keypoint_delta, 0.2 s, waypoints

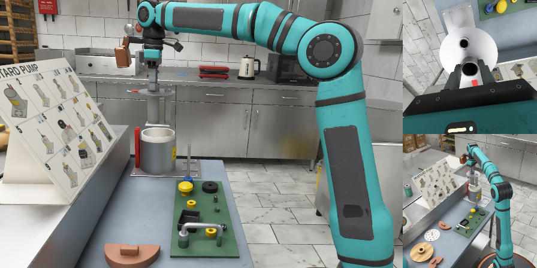R -157 147 966, 0 100 0, 5 0 -100, 40. Camera 469, 2 31 95, 100 -5 0

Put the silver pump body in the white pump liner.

R500505530500499491499500511
